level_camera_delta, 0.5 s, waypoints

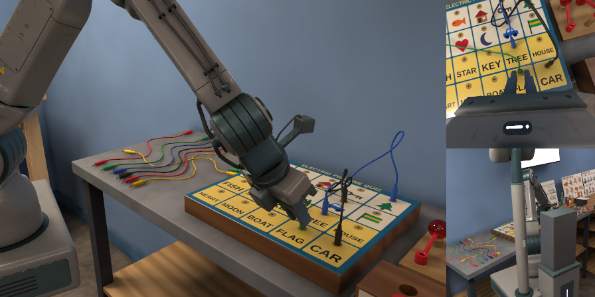R 129 332 577, 47 82 33, 57 1 -82, 16. Base. Camera 1222, 0 34 94, 100 0 0

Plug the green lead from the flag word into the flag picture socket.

R479364485486500520500 B500500500
